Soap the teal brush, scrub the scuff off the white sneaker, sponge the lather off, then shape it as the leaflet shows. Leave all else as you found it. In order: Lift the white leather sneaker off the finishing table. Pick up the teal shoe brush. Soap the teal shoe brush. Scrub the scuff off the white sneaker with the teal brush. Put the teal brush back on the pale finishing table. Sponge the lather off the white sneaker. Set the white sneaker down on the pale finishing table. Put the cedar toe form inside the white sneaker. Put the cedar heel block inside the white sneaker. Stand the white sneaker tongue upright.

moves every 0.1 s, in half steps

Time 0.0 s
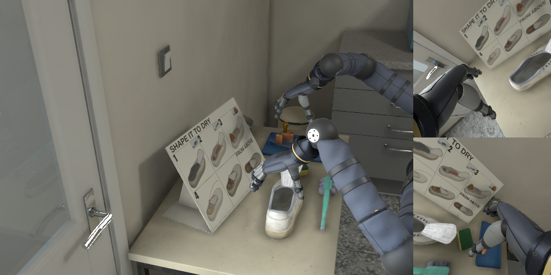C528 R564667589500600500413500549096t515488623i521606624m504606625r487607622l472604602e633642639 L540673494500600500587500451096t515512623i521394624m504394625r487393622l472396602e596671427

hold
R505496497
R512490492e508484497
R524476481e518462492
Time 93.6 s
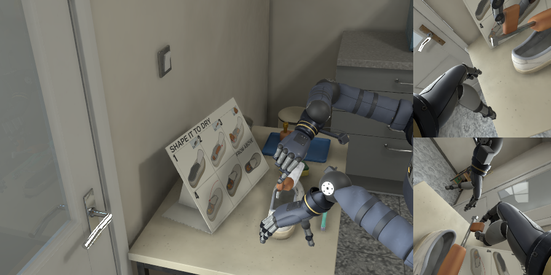C528 R545679516451586486470468410010t515529624i515564626m506545563r490543556l478541551e598659621 L545701479501600501594500467096t515513623i521394624m504394625r487393622l472395602e619671411

R507552525496502502500
R507548522
R507542519499500502500
R505538518
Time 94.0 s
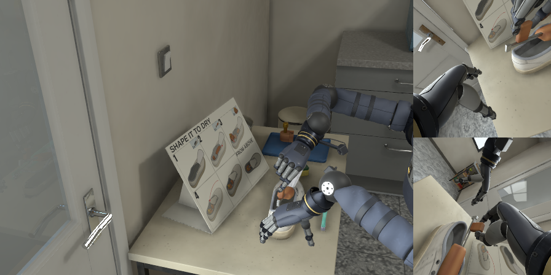C528 R547690521449585484470466411010t515529624i515564626m506545563r490543556l478541551e598666627 L545701479501600501594500467096t515513623i521394624m504394625r487393622l472395602e619671411

R507534519e505516518
R509528524501502498500e509510524
R509522526505500497500e508504521
R507520525511500496500e507496514
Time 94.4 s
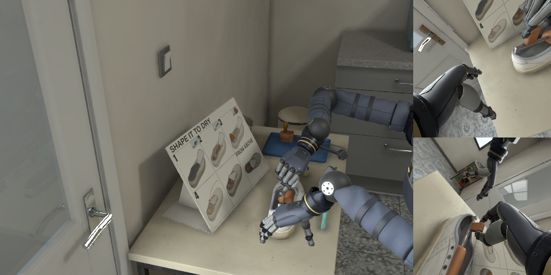C528 R548697526450585486469467411010t515529624i515564626m506545563r490543556l478541551e600669632 L545701479501600501594500467096t515513623i521394624m504394625r487393622l472395602e619671411

R505524512518500495500e500482494
R502528501525500493500e493472475
R499532492529500491500
R498534490530500489500
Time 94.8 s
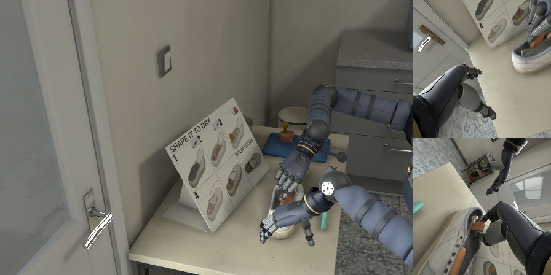C528 R549703527454589500468484407010t515529624i515564626m506545563r490543556l478541551e599665627 L545701479501600501594500467096t515513623i521394624m504394625r487393622l472395602e619671411

R498534490529500491500
R498528496522500493500
R503518508514500496500
R507510522507500498500
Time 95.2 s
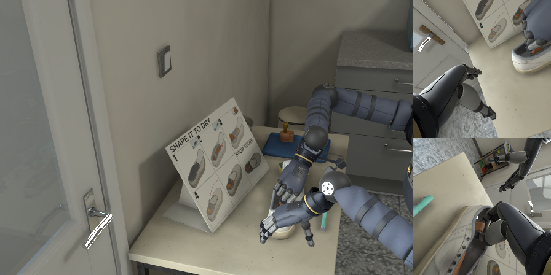C528 R549709527459590515468502405010t515529624i515564626m506545563r490543556l478541551e597662620 L545701479501600501594500467096t515513623i521394624m504394625r487393622l472395602e619671411

R509504529504500498500
R507502525t500515495i502485495
R505500512500500500500t500504499i501496499
Rt500499500i500501500
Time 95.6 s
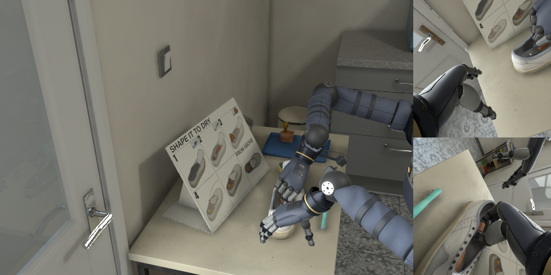C528 R550710532460590517468503405011t515529624i515565626m506545563r490543556l478541551e598662624 L545701479501600501594500467096t515513623i521394624m504394625r487393622l472395602e619671411

Rt500498500i500502500
Rt500497500i500503500
Rt500496500i500505500
Rt500493500i500508500m500500502r500498503l500499504
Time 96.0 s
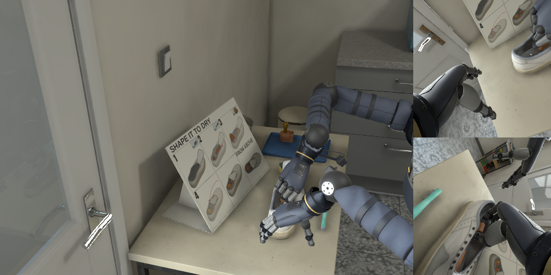C528 R550710532460590517468503405015t515526624i515567626m506545563r490543556l478541551e598662624 L545701479501600501594500467096t515513623i521394624m504394625r487393622l472395602e619671411

Rt500495500i500506500m500498507r500498506l500499503
Ri500503500m500499509r500499505l500498506
Rm500499508r500500503
Rm500500505r500500502l501499504
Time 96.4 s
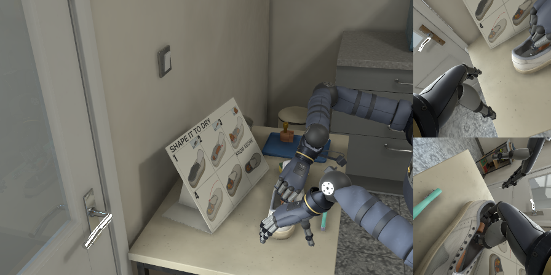C528 R550710532460590517468503405023t515520624i515574626m506543571r490541561l478539557e598662624 L545701479501600501594500467096t515513623i521394624m504394625r487393622l472395602e619671411

Rr500500502
Rr500500502l501500502
Rr500500502
Rr500500502
hold
Rr500500502
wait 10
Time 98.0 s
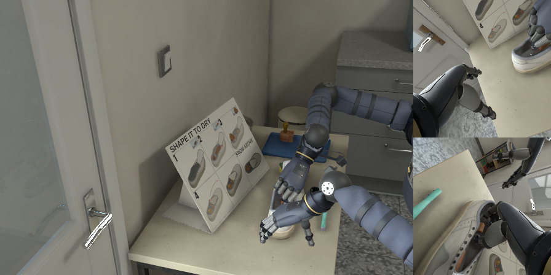C528 R550710532460590517468503405023t515520624i515574626m506543574r490541566l479539560e598662624 L545701479501600501594500467096t515513623i521394624m504394625r487393622l472395602e619671411

R504490498
R511476496
R521456494
R528442492t500498500i500501499e508462497
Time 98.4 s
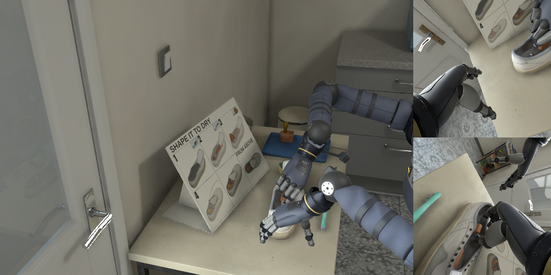C528 R552707532460590517468503405023t515520624i515574626m506543574r490541566l479539560e598660624 L545701479501600501594500467096t515513623i521394624m504394625r487393622l472395602e619671411

R525446496e510462498
R517460502i500501500e509474502
R510474522500502500500
R507482543
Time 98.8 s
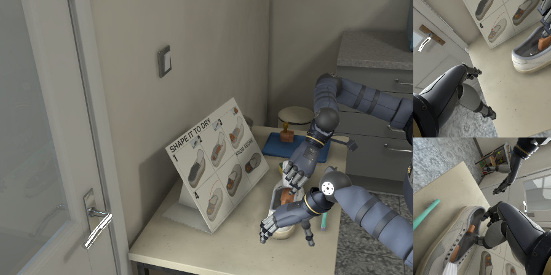C528 R557696532460590517467503406025t515519624i515575625m506543574r490541566l479539560e601654625 L545701479501600501594500467096t515513623i521394624m504394625r487393622l472395602e619671411

R507482568498504499500
R509478587498506499500
R509478599498506499500e548500582
R510480601498506499500e554502581
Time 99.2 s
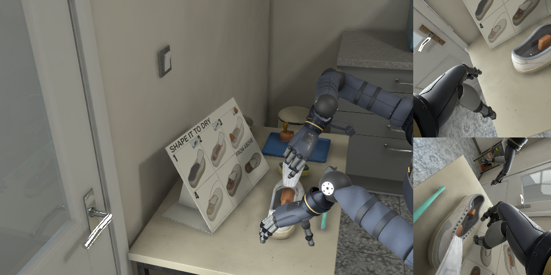C528 R559691550461590517464502407025t515518624i515575626m506543574r490541566l479539560e609654641 L545701479501600502594500467096t515513623i521394624m504394625r487393622l472395602e619671411

R510482601498508499500e558506577
R510484601498508499500
R510488601498510499500
R511494603500512497500
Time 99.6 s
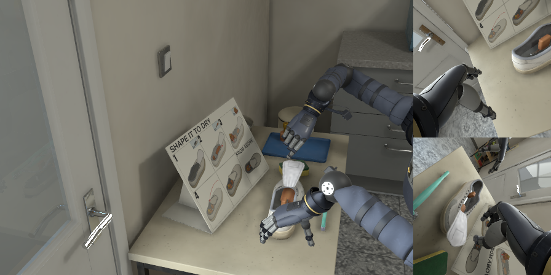C528 R561688570462591518459501409025t515518624i515575626m506543574r490541566l479539560e622657657 L545701479501600502594500467096t515513623i521394624m504394625r487393622l472395602e619671411

R511498603500512497500
R510500601497512497500e571516552
R508504603497514497500
R511506603498516499500
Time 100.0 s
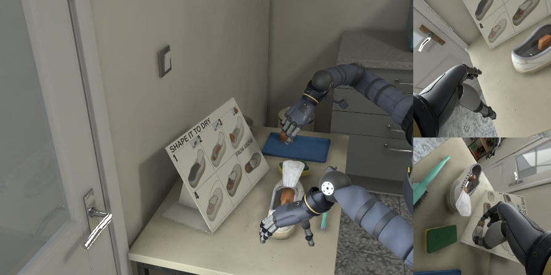C528 R564688595465592520450499414025t515518624i515575626m506543574r490541566l479539560e638661669 L545701479501600502594500467096t515513623i521394624m504394625r487393622l472395602e619671411

R512510601498518496500
R511512600498518496500
R510514601498520496500
R510516601497522497500
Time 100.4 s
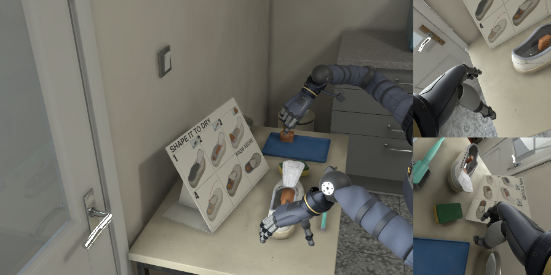C528 R566690614469593522440499420025t515518624i515575626m506543574r490541566l479539560e652667675 L545701479501600501594500467096t515513623i521394624m504394625r487393622l472395602e619671411

R510514601497524497500
R511512603498524496500e556510512
R511512603498526496500
R511510600498526496500
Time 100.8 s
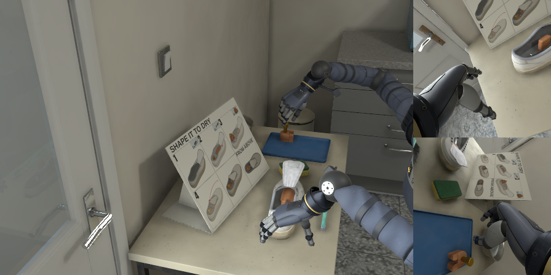C528 R569694640477594525425499434025t515518624i515575626m506543574r490541566l479539560e665671678 L545701479501600501594500467096t515513623i521394624m504394625r487393622l472395602e619671411

R509510593498526496500
R508508582497524497500
R505506558498516499500
R504502535501508498500
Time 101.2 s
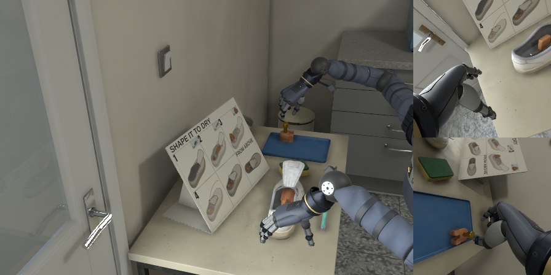C528 R571696657483595526415499447026t515518624i515575626m506543574r490541566l479539560e671673679 L545701479501600501594500467096t515513623i521394624m504394625r487393622l472395602e619671411

R501500517501504498500
R500500506500502500500
R500500500500502500500
R500500500
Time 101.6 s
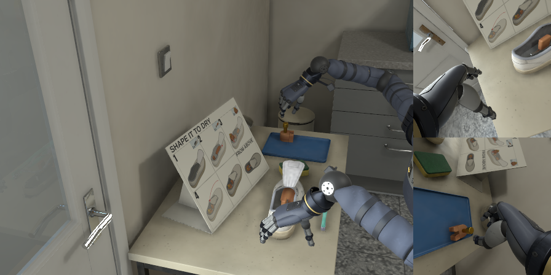C528 R572696660484595527414500449026t515518624i515575626m506543574r490541566l479539560e672673679 L545701479501600501594500467096t515513623i521394624m504394625r487393622l472395602e619671411

hold
hold
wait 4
R500508503500498500500
R499518504500496500500
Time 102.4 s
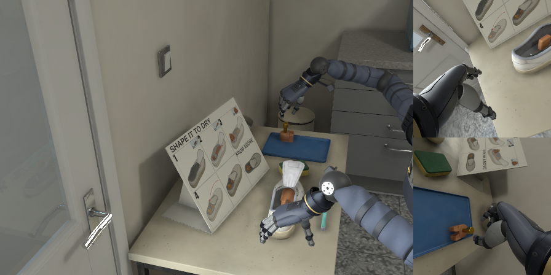C528 R572696660484595527414500449026t515518624i515575626m506543574r490541566l479539560e672673679 L545701479501600501594500467096t515513623i521394624m504394625r487393622l472395602e619671411

R498530509500496500500
R495538509500494500500
R494542510
R494542510
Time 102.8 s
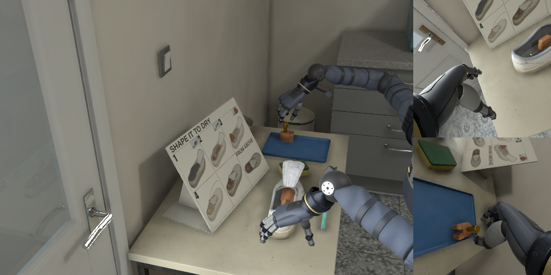C528 R570705662484595526416500446026t515518624i515575626m506543574r490541566l479539560e673675679 L545701479501600501594500467096t515513623i521394624m504394625r487393622l472395602e619671411

R496532510
R496520507
hold
R500502500
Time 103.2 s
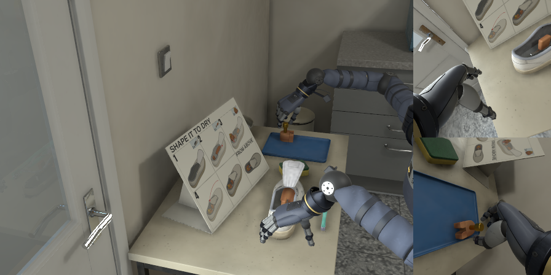C528 R570709663484595526416500446026t515518624i515575626m506543574r490541566l479539560e673676679 L545701479501600501594500467096t515513623i521394624m504394625r487393622l472395602e619671411

Rt500504500i500495500
Rt500505500i500494500
Rt500505500i500494500
Rt500504500i500494500
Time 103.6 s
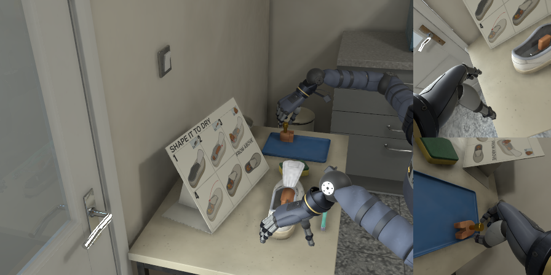C528 R570709663483595526416500446019t515523624i515570626m506543574r490541566l479539560e673676679 L545701479501600501594500467096t515513623i521394624m504394625r487393622l472395602e619671411

Rt500504500i500494500
Rt500504500i500494500
Rt500504500i500494500
Rt500504500i501493500
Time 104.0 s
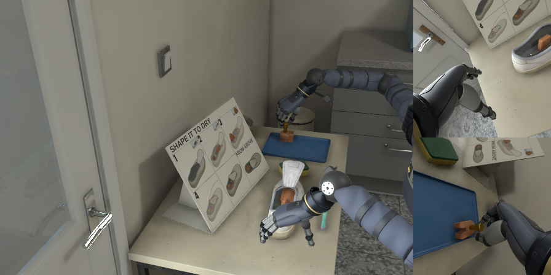C528 R570709663483595526416500446011t515527624i515563626m506543574r490541566l479539560e673676679 L545701479501600501594500467096t515513623i521394624m504394625r487393622l472395602e619671411

Rt500504500i500497500
Rt500504500i500499499
Rt500505498i501491497r500500499
Rt501511497i503484495m500500497r500500497l500500498
Rt501516495i503480493
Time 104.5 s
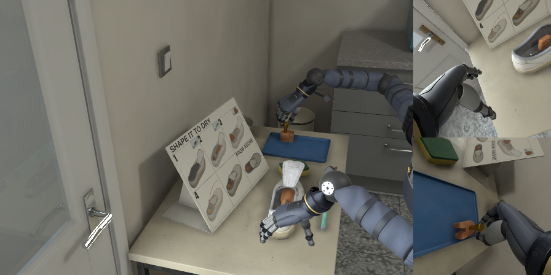C528 R570709663483595526416500446008t515529624i515561626m506543574r490541566l479539560e673676679 L545701479501600501594500467096t515513623i521394624m504394625r487393622l472395602e619671411

Rt501517495m500500497r500500497l501500497
Rt502518495m500500497r500500497l501501497
Rt501513496i502488496m500500497r500500497
Rt501508498i501493498m500500497r500500497l500500498
Rm500500497r500500497l500500498
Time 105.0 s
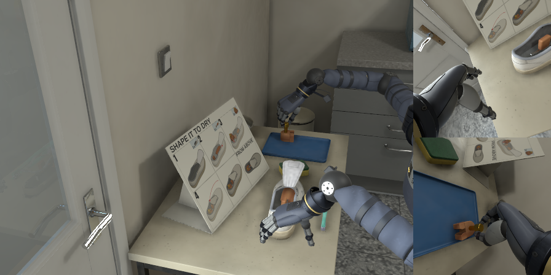C528 R570709663483595526416500446008t515529624i516560626m506543568r490541560l479540555e673676679 L545701479501600501594500467096t515513623i521394624m504394625r487393622l472395602e619671411

Ri501492498m500500497l500500498
Rm500500497r500501497l500501498
hold
hold
Rm500501499r499501499l500501499
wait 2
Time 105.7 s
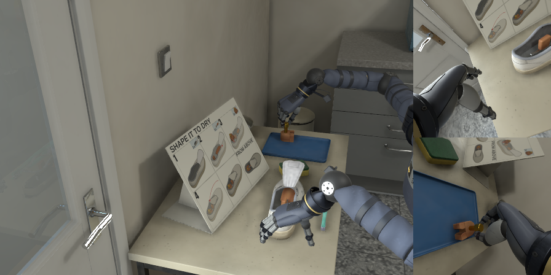C528 R570709663483595526416500446008t515529624i515560626m507545564r490542557l478541552e673676679 L545701479501600501594500467096t515513623i521394624m504394625r487393622l472395602e619671411

hold
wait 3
R501488496
R504476493
R508460488
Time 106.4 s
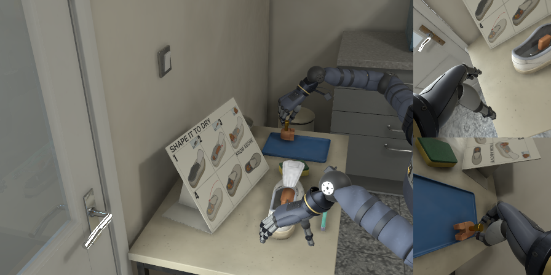C528 R570706662483595526416500446009t515529624i515560626m507545564r490542557l478541552e673675679 L545701479501600501594500467096t515513623i521394624m504394625r487393622l472395602e619671411

R509452484
R504458480500498500500t501510498i502490497m500500499r500501499
R500470473500494497500t501512497i502488496l500500499
R496472454500488497500t501514496i502487495e476486497
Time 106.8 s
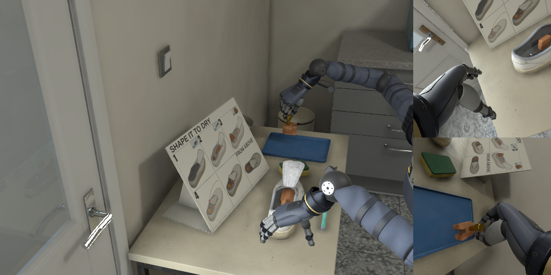C528 R571698658483595526417501444008t515529624i516560626m507545564r490543556l478541552e671674679 L545701479501600501594500467096t515513623i521394624m504394625r487393622l472395602e619671411

R491468431500486497500t501515496i502485495e464476495
R490464414500482497500t502517495i503484494
R488462407500480497500t502518495i503483494
R487464406500478500500
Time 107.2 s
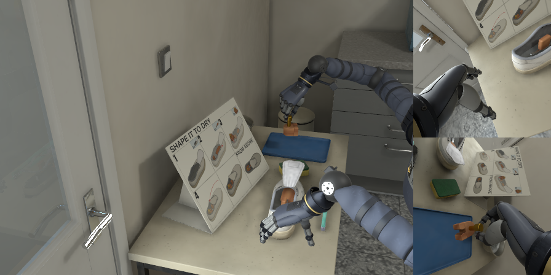C528 R568690638481595523426502432008t515529624i516560626m507545563r490543556l478541551e662669678 L545701479501600501594500467096t515513623i521394624m504394625r487393622l472395602e619671411

R488466404498478499500
R487468403498476499500
R487470403498474499500
R485472402498472499500e436474473
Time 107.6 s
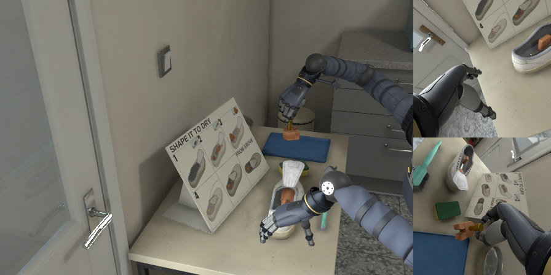C528 R565683617478596519440502420007t515529624i516560626m507545563r490543556l478541551e648664674 L545701479501600501594500467096t515513623i521394624m504394625r487393622l472395602e619671411

R485476402498470499500e437472469
R485478402498468499500e435476465
R485480402497468500500e434482460
R485482402499468502500e435484456
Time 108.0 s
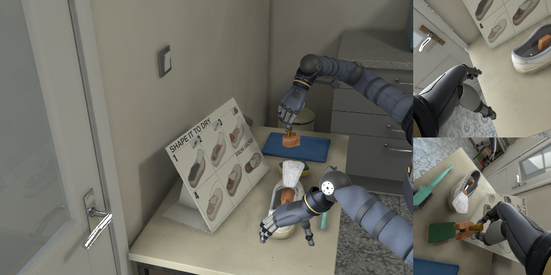C528 R561679595475596512461502408007t515530624i516560626m507545563r490543556l478541551e634659666 L545701479501600501594500467096t515513623i521394624m504394625r487393622l472395602e619671411

R485484402499466502500e434486450
R484488400497466500500e434488445
R482490402497466500500
R482494402499466502500
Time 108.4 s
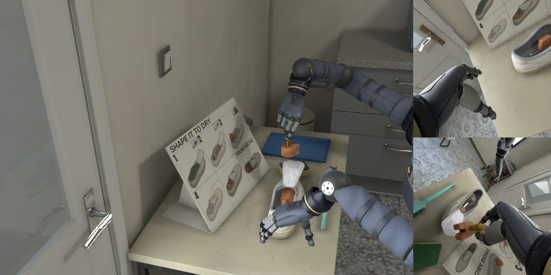C528 R557676573473596505486501401007t515530624i516560626m507545563r490543556l478541551e619656654 L545701479500600501594500467096t515513623i521394624m504394625r487393622l472395602e619671411

R482496402499464502500
R482498402499464502500e441500425
R481502401499466502500e446496419
R481504401499468502500
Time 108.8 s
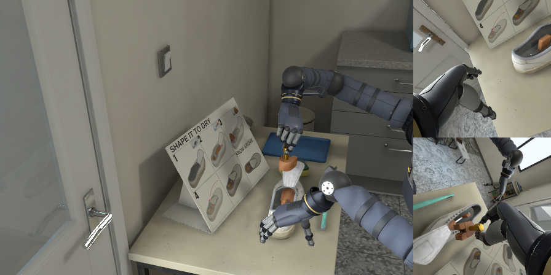C528 R553676554472596498510501400007t515530624i516560626m507545563r490543556l478541551e606656637 L545701479501600501594500467096t515513623i521394624m504394625r487393622l472395602e619671411

R481508401497468503500
R481510401497468503500
R481510403499470502500e468504400
R481510409499474502500e478502404
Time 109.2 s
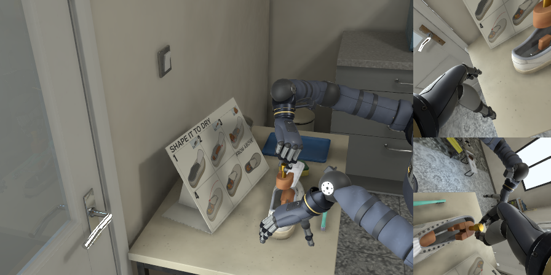C528 R548678529473596489535500406007t515530624i516560626m507545563r490543556l478541551e597658616 L545701479501600501594500467096t515513623i521394624m504394625r487393622l472395602e619671411

R483510419500480503500e489496413
R489508445500486503500e496490438
R494502471499492502500e501488466
R496500486e502490486
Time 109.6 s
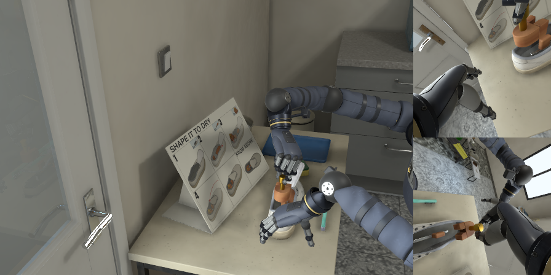C528 R546680518473595486544500410007t515530624i516560626m507545563r490543556l478541551e595656601 L545701479501600501594500467096t515513623i521394624m504394625r487393622l472395602e619671411

Re503492497
hold
R500498500500500503500
hold
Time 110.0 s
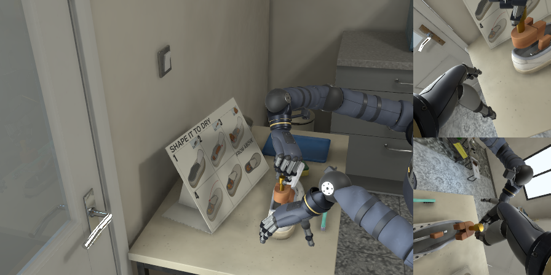C528 R546680518472595486544500410007t515530624i516560626m507545563r490543556l478541551e595655601 L545701479501600501594500467096t515513623i521394624m504394625r487393622l472395602e619671411

R500498500500500500500
hold
hold
R502500501
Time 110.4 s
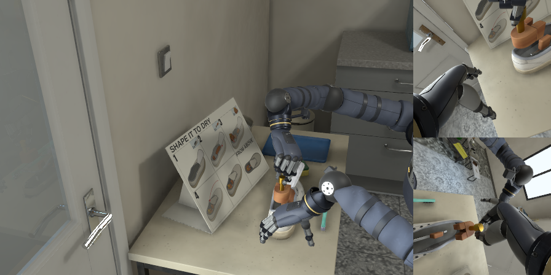C528 R546680518472595486544500410007t515530624i516560626m507545563r490543556l478541551e595655601 L545701479501600501594500467096t515513623i521394624m504394625r487393622l472395602e619671411

hold
hold
hold
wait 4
Rt503518494i503483494
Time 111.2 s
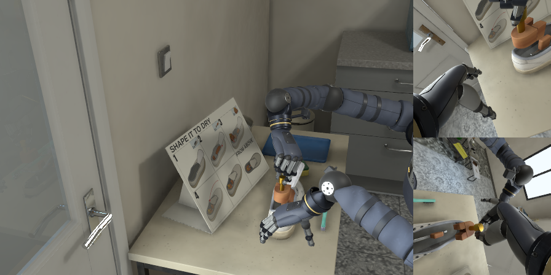C528 R546680518472595486544500410007t515530624i516560626m507545563r490543556l478541551e595655601 L545701479501600501594500467096t515513623i521394624m504394625r487393622l472395602e619671411

hold
hold
hold
hold
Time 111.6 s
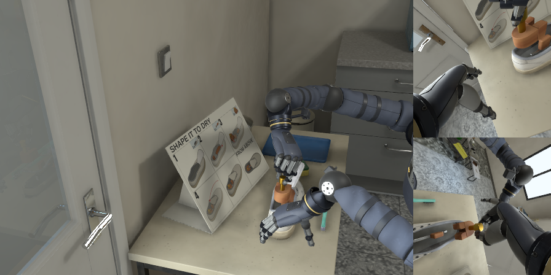C528 R546680518472595486544500410007t516530624i517560626m507545563r490543556l478541551e595655601 L545701479501600501594500467096t515513623i521394624m504394625r487393622l472395602e619671411

hold
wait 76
Rt503516495
hold
hold
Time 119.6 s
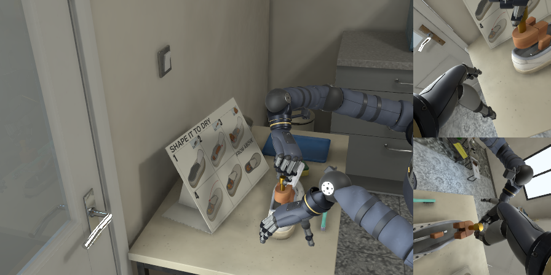C528 R546680518472595486544500410007t518530624i517560626m507545563r490543556l478541551e595655601 L545701479501600501594500467096t515513623i521394624m504394625r487393622l472395602e619671411

hold
hold
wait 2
Rt500517495
hold
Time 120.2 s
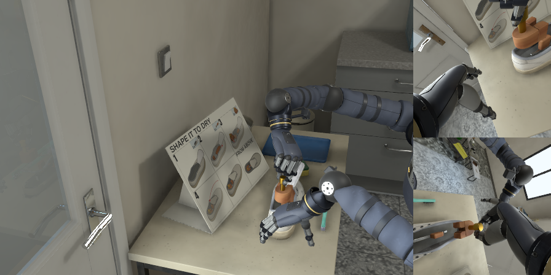C528 R546680518472595486544500410007t518530624i517560626m507545563r490543556l478541551e595655601 L545701479501600501594500467096t515513623i521394624m504394625r487393622l472395602e619671411

hold
hold
hold
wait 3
R499508502500496500500
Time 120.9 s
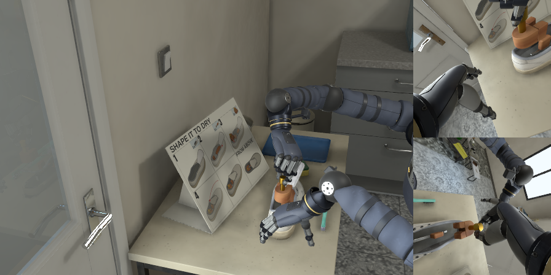C528 R546680518472595486544500410007t517530624i517560626m507545563r490543556l478541551e595655601 L545701479501600501594500467096t515513623i521394624m504394625r487393622l472395602e619671411

R496520502500492497500e498504493
R496534502500492497500e497504495
R497544500500494500500e494512500
R499550502500496500500
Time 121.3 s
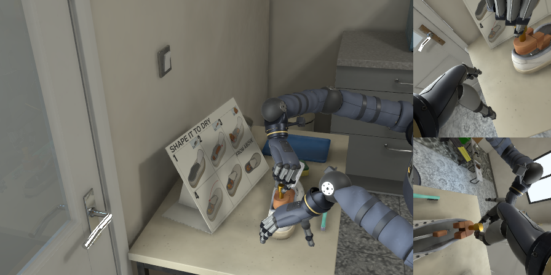C528 R545688518474595485549500413007t517530624i517560626m507545563r490543556l478541551e594657601 L545701479501600501594500467096t515513623i521394624m504394625r487393622l472395602e619671411

R500550503
R500546500
R501540498
R500534500
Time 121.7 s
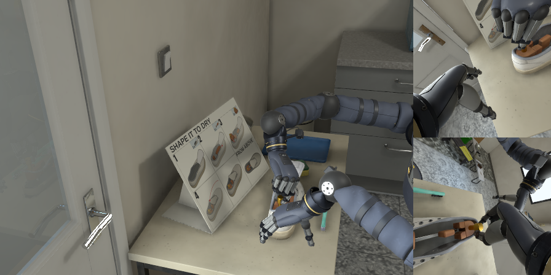C528 R545698518474595485549499413007t517530624i517560626m507545563r490543556l478541551e593663602 L545701479501600501594500467096t515513623i521394624m504394625r487393622l472395602e619671411

R502530501
R502526501
R499522502t500512496i501486495e500508506
R500512500t500504499i500495499e502500504
